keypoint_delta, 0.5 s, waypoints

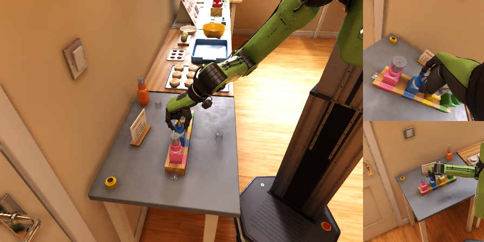R -21 540 599, 0 100 0, -97 0 24, 16, tips 9 24 125, 23 64 126, 6 45 69, -11 42 61. Base. Camera 657, -1 65 76, 100 2 0

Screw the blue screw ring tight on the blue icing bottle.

R500500499505500500496500502t508497499i492503500m500500501r500499501 B500500500
